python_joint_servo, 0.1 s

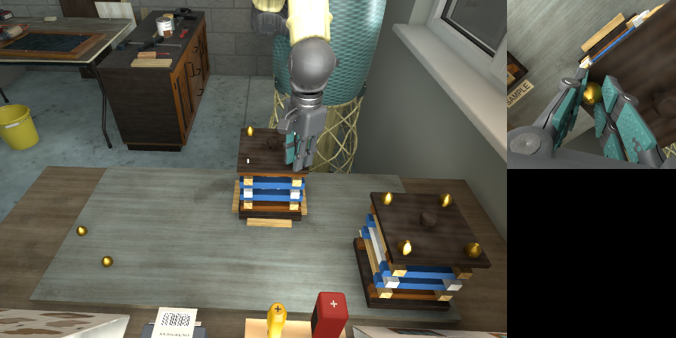R joints 150 -5 10 110 -1 -40 63, 687 -105 1043, 0 0 -100, -78 -62 0, 20. Torso joints 642. Base. Camera 1261 -151 1514, -74 -8 -67, -11 99 0
arm.servo_j([2.620, -0.086, 0.170, 1.920, -0.018, -0.694, 1.106])
arm.gripper.move(0.020)
torso.move(0.642)
base.move(0.000, 0.000, 0.000)

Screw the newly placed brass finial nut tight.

arm.servo_j([2.623, -0.096, 0.163, 1.921, 0.008, -0.687, 1.145])
arm.gripper.move(0.000)
